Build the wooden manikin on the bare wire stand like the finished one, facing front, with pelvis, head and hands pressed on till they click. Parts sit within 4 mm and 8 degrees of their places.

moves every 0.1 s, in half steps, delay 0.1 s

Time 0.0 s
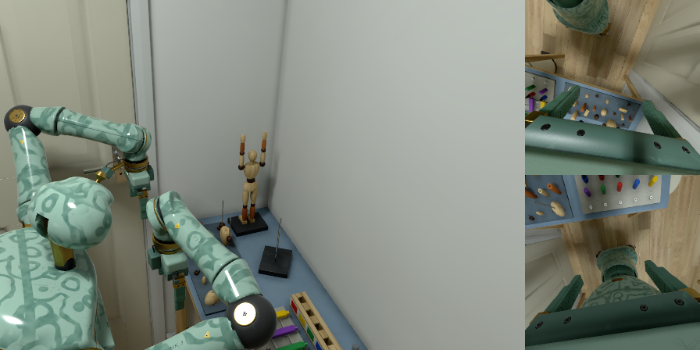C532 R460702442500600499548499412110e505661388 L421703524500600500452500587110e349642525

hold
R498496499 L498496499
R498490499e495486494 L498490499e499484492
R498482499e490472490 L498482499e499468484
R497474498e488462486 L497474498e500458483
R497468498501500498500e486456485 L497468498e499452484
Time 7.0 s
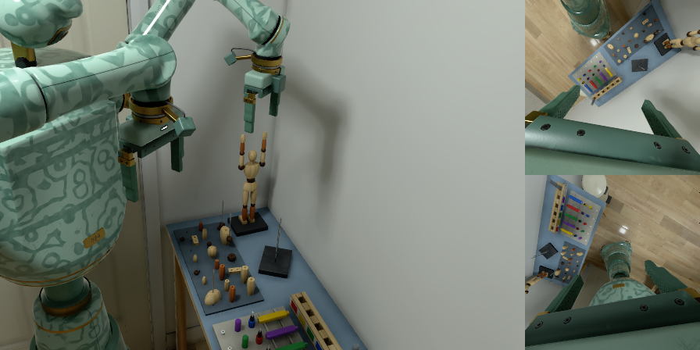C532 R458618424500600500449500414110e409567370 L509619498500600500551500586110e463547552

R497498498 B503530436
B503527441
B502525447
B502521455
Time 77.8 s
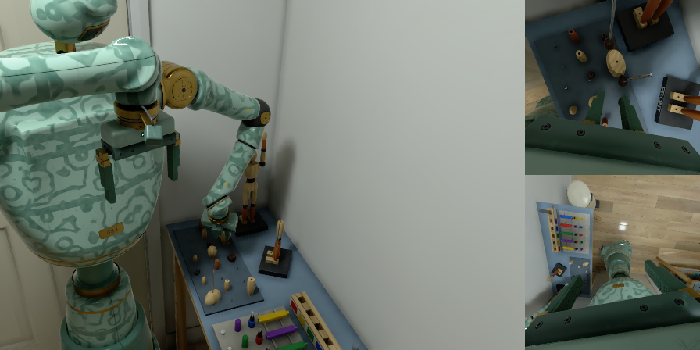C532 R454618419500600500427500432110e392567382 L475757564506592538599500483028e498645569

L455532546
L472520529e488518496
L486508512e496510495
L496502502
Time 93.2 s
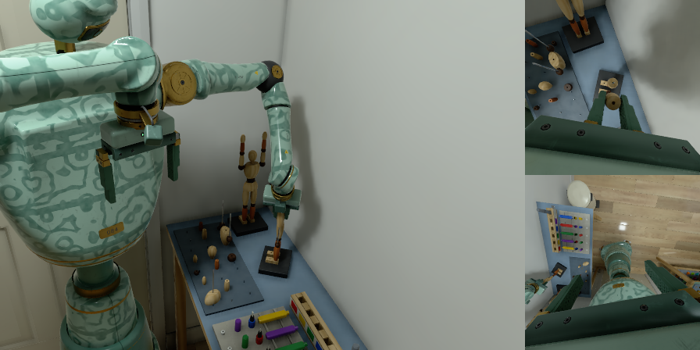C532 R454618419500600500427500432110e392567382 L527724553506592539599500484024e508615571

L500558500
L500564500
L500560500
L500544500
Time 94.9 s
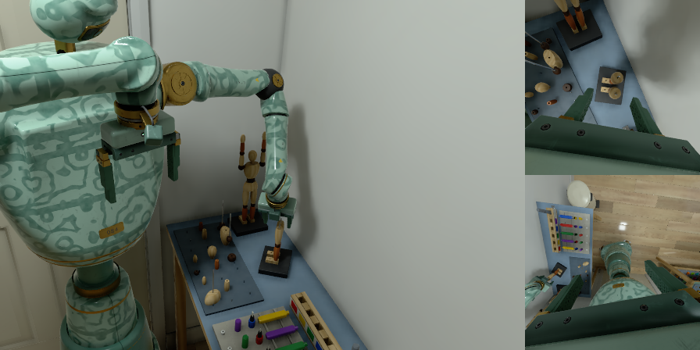C532 R454618420500600500427500432110e392567382 L522727548512592538596500472066e508619570

L450500452503538500500
L449504451501538498500
L452502451501538498500
L455504453501538498500e504534481
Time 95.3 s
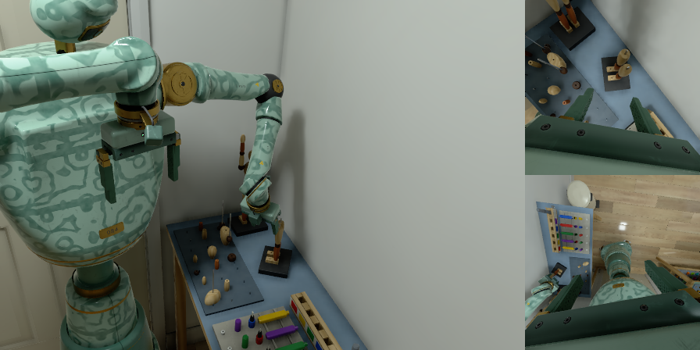C532 R454618419499600500427500432110e392567382 L512727538522591535585500447066e508625568

L455506453500538500500
L458506455501536498500
L457508460503536500500
L460508459501538498500
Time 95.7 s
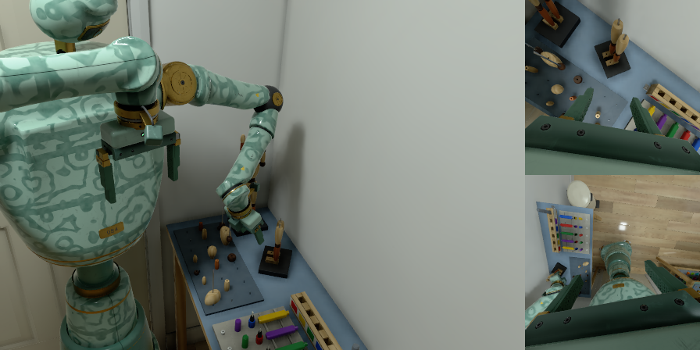C532 R454618419499600500427500432110e392567382 L503728528531591528567500425066e508634563

L462510461501538498500
L462512463501536498500
L464512465501536498500
L466512468501538498500
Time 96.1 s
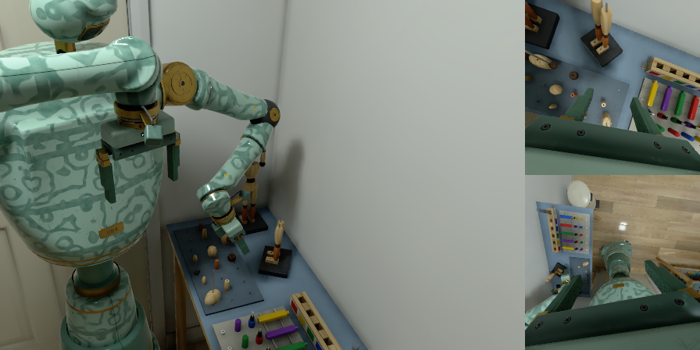C532 R454618419500600500427500432110e392567382 L495730520539590519543500410066e506642559

L469514471500538497500
L471516472500538497500
L474518474500536497500
L475520477501538498500
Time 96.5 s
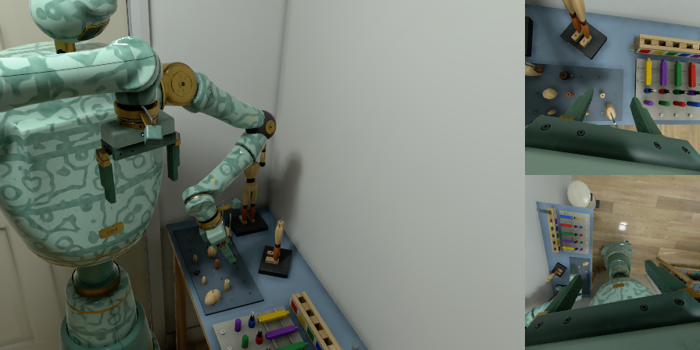C532 R454618419500600500427500432110e392567381 L488734513544589508517500401066e504649556

L477520481500538500500
L482522484498536499500
L485524487500536497500
L487526491500538497500e504506488
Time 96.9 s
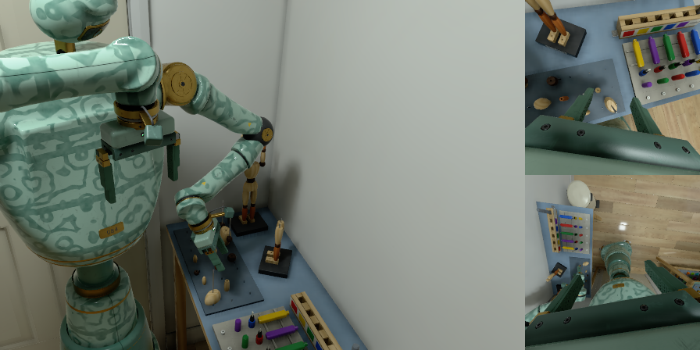C532 R454618419500600500427500432110e392567381 L484738509545589495489500401066e503652554

L489528495498538499500e506502487
L489530495498538499500
L491528496498536499500
L490528497500536500500
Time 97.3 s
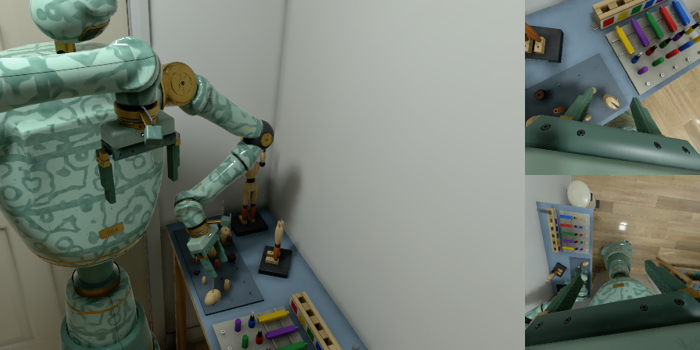C532 R454618419500600500427500432110e392567382 L481745508543588482461500408066e504652552

L490530497501538498500
L490530497500538497500
L490532497498536499500
L492540497498530499500
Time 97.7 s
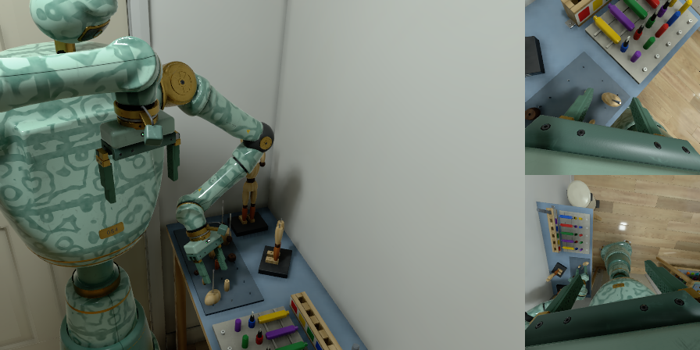C532 R454618419500600500427500432110e392567382 L479751507538588470437501422066e504653550

L495548497498522499500
L497546498500512500500
L501534498
L501520498
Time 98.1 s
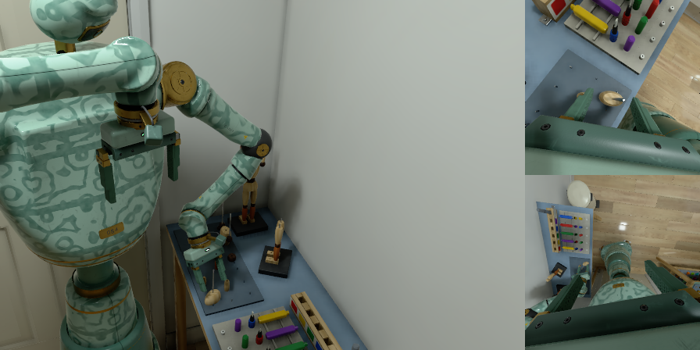C532 R454618419500600500427500432110e392567382 L478761507534587465427500431066e502658546

hold
hold
hold
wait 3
L497510500500502500500e498504489
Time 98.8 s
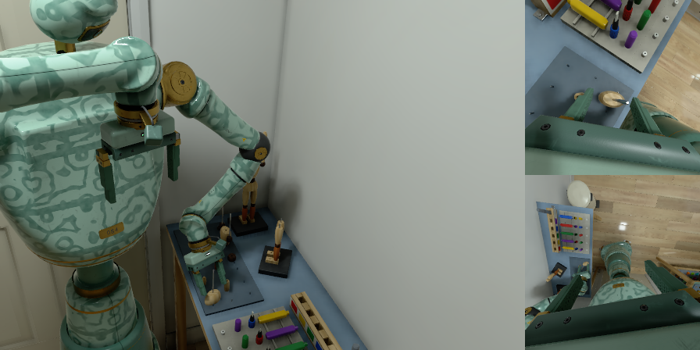C532 R454618419500600500427500432110e392567382 L479762507534587465427500431066e502658546

L496522499e493512483
L497534498
L498540499
L500534500
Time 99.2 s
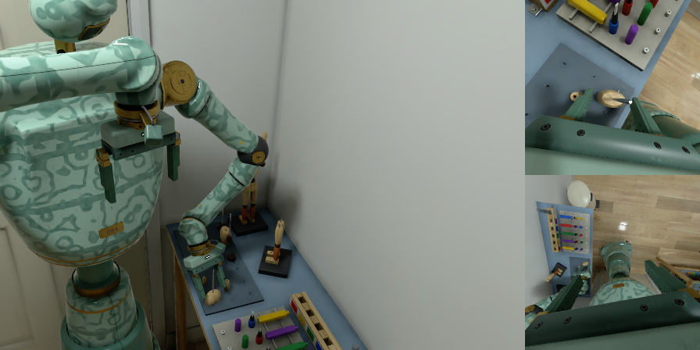C532 R454618419500600500427500432110e392567381 L478768506533587465427500432066e499662542

L500522500
L500510500
hold
L499500502
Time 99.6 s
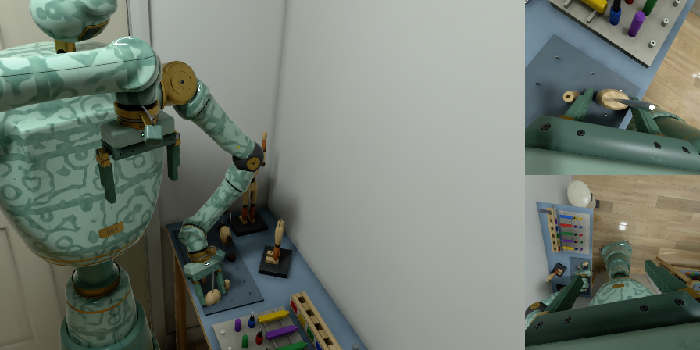C532 R454618419500600500427500432110e392566381 L478772506533587465427500432066e498664541

L499500502500500500460
L498500499500500500460
L500500500500500500460
L500500500500500500490
L500500500500500500490
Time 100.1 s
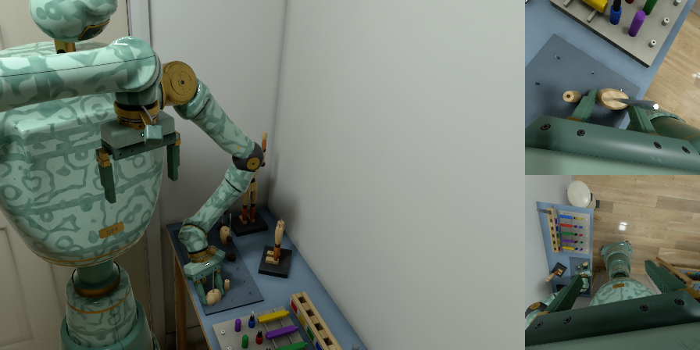C532 R454618419500600500427500432110e392566381 L478772506533587464427500432054e497664541

L500500500500500500490
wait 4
L500486500
L500470503
L511446513500494500500
L521428525500490500500
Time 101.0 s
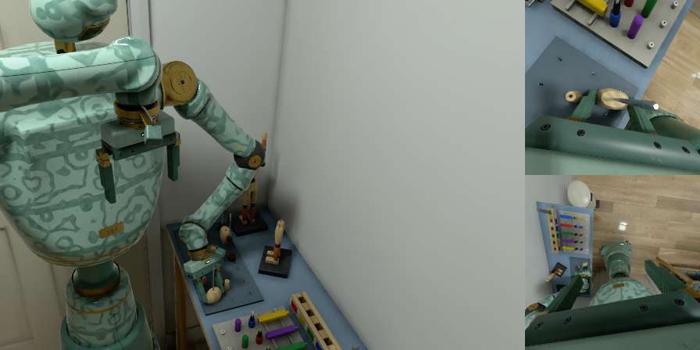C532 R454618419500600500427500432110e392567381 L478768507533588465427500432054e500660544

L535424544500484500500
L544428558498478499500e528432554
L552434564498474499500
L558438571498474499500
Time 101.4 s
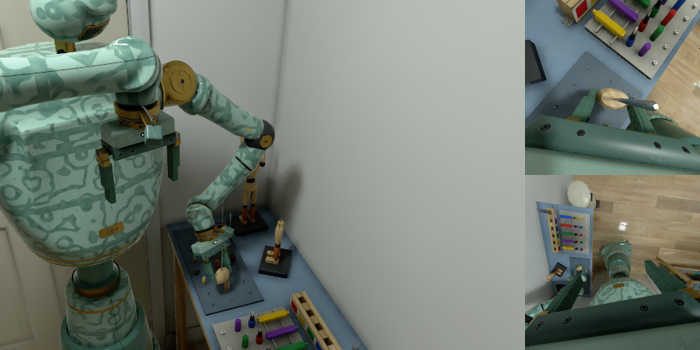C532 R454618420500600500427500432110e392567381 L486752517537588470437500422054e506646556

L561442573500472500500
L562444571500472500500
L563446570500472500500
L563450570498474499500
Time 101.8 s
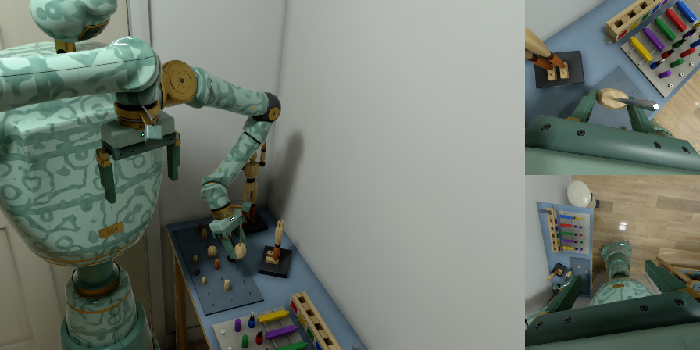C532 R454618420500600500427500432110e392567381 L499740532543588478454500411054e507628568

L565452574498472499500
L565454571500472500500
L565456568500474500500
L561462563500476500500
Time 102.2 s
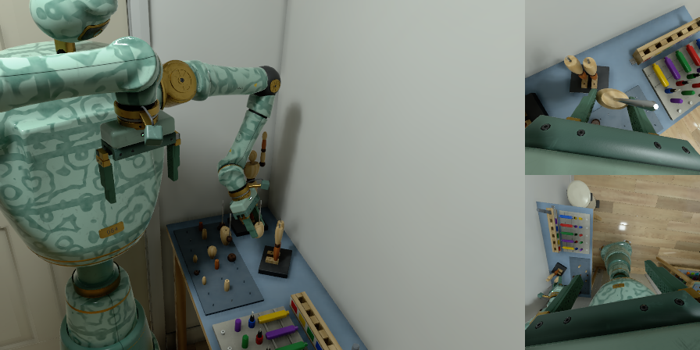C532 R454618420500600500427500432110e392567381 L513730547546588487473500404054e505613575

L545474547501482498500
L528484530501488498500
L512492514
hold
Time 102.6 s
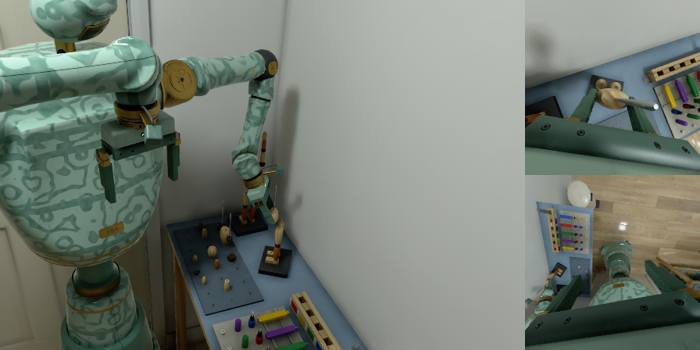C532 R454618420500600500427500432110e392567381 L522725556548587492484500401054e503607578

hold
hold
hold
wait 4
L514500500
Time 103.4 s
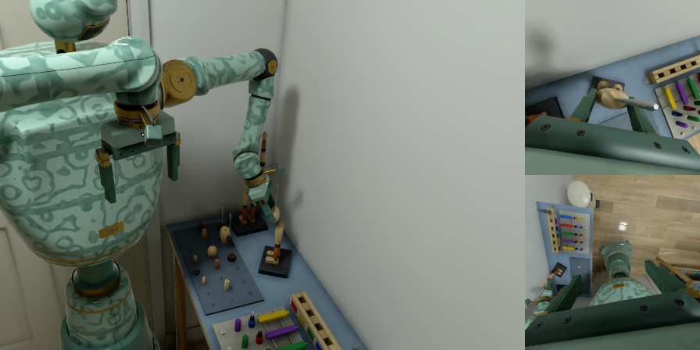C532 R454618419500600500427500432110e392566381 L522725556548587493484500401054e503607578

L527502500
L527504500
L520506499
L512508501
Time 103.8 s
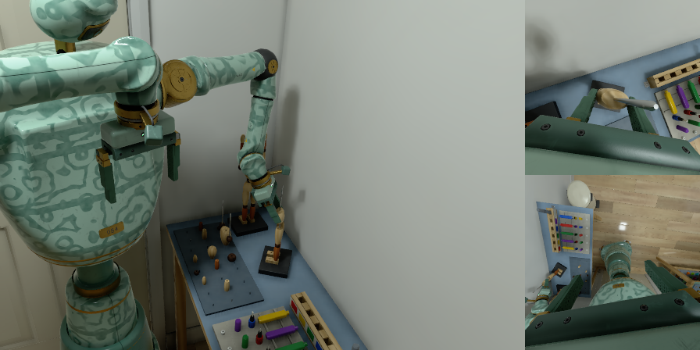C532 R454618419500600500427500432110e392566381 L527726556548587493484500401054e503608577

L503510500
L499512502
L499514502
hold
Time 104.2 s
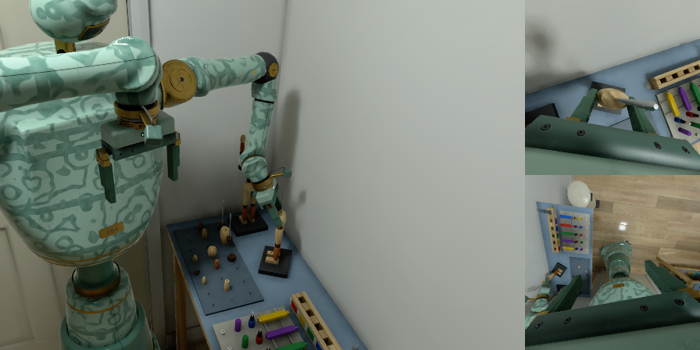C532 R454618419500600500427500432110e392566381 L528729556548587492484500401054e504610576

hold
L500500500
hold
hold
L499506502
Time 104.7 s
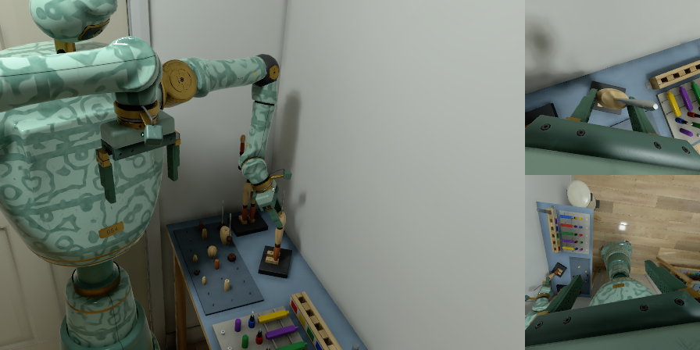C532 R454618419500600500427500432110e392566381 L528729556548587493484500401054e504611576

L499512502
L500514500
L500514500500500503500
L500514500
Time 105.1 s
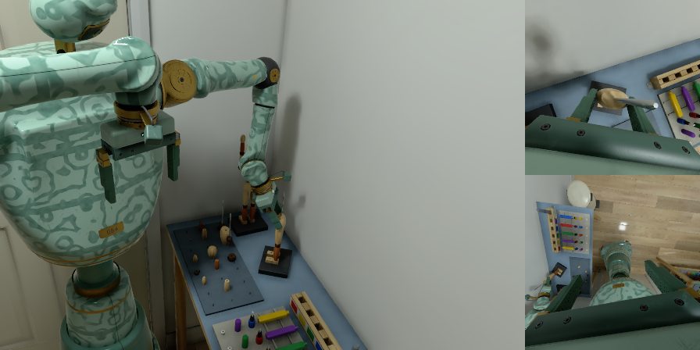C532 R454618419500600500427500432110e392566381 L528731556548587492484500401054e505613575

L500518500
L500520500
L500516500499500504510
L500512500499500504506
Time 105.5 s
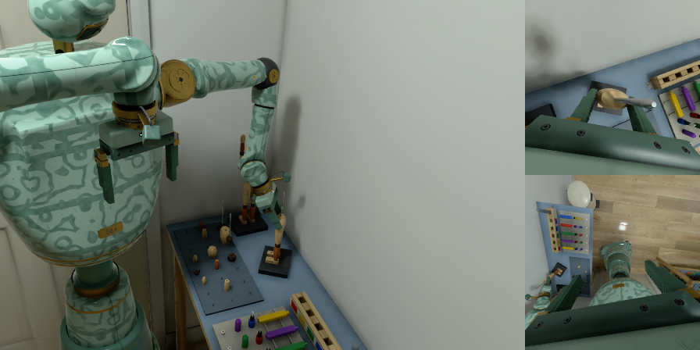C532 R453618419500600500427500432110e392567381 L527733556548588492484500401064e505614575

L503498500
L500490500501500498500
hold
L497498500
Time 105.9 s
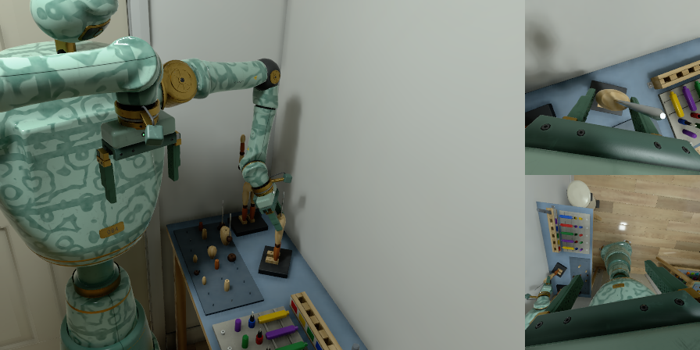C532 R454618419500600500427500432110e392566381 L528732556548588493484500401060e505613575

hold
hold
hold
hold
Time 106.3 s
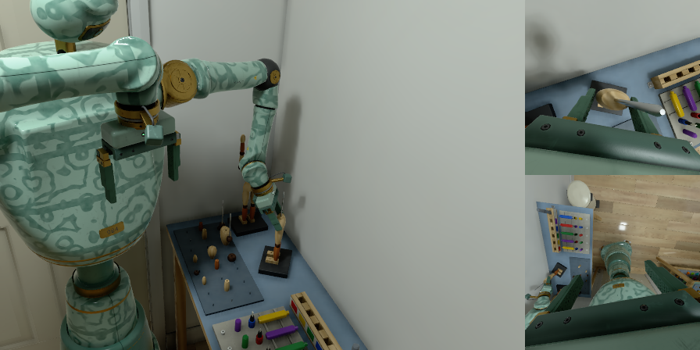C532 R454618420500600500427500432110e392566381 L528732556548588493484500401060e505613575

hold
hold
L500484500
L496468499
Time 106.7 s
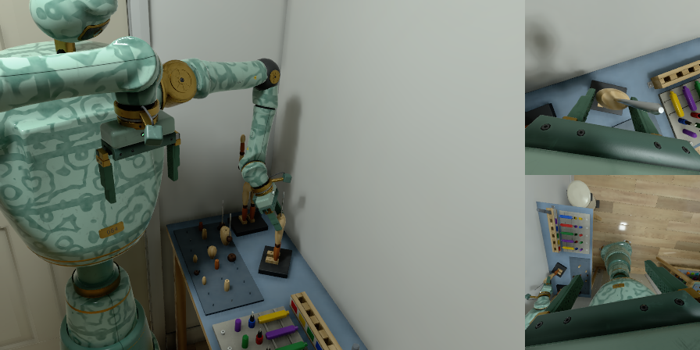C532 R454618420499600500427500432110e392567381 L528731556548588493484500401060e505612575

L483452500500494500500
L466448500499488502500
L446464501500478503500e483478517
L431484497500468503500e493502507
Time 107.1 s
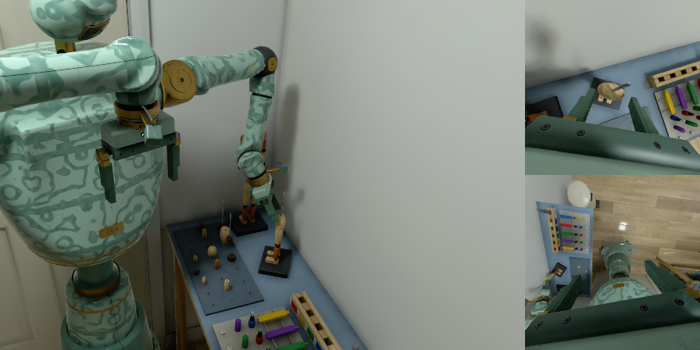C532 R454618419500600500427500432110e392567382 L521722556547588497493500400060e501605579

L433500497499462502500
L441512500500460503500
L456522500500460503500
L464526499500462503480
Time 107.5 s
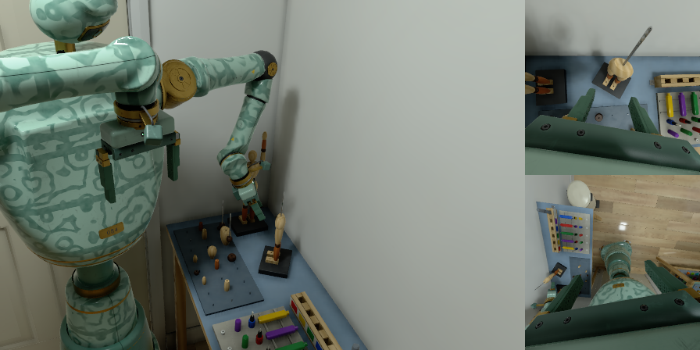C532 R454618419500600500427500432110e392567382 L509724555545589510522500402060e504611577

L470530501500462503500
L472532502500460503500
L474532501498460503500
L476534503498462503500
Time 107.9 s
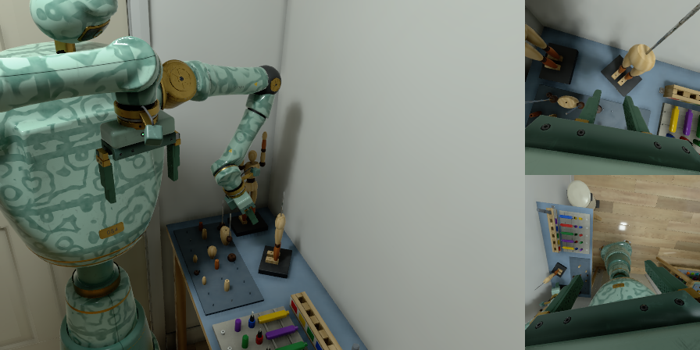C532 R454618419500600500427500432110e392567382 L503731556539589522549500413040e507620572

L479534502499462502500
L480534501500460503500
L480536501500460503500
L483536500499462502500
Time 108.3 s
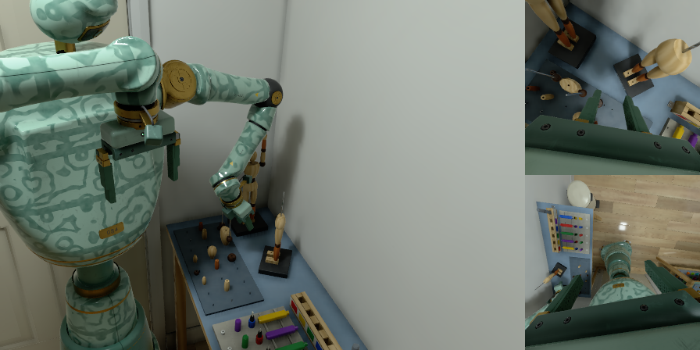C532 R454618419500600500427500432110e392567382 L498738556530590532572500431040e509628567

L483536500498462503500
L482538502498462503500
L483538500497462500500
L483536500497460500500
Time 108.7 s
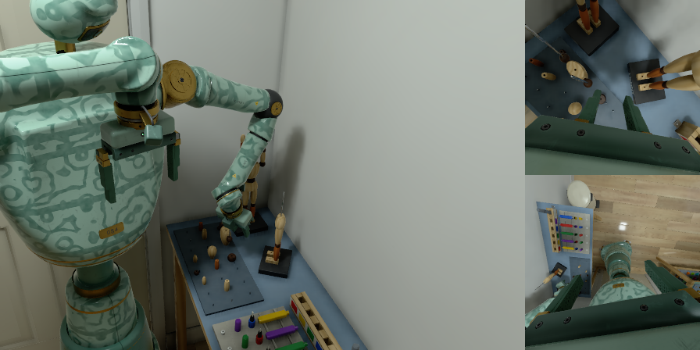C532 R454618419500600500427500432110e392567382 L495747556520591537589500454040e509634563

L483536500499462502500
L484536498499462502500
L482536497497462500500e501524478
L482536497497462500500
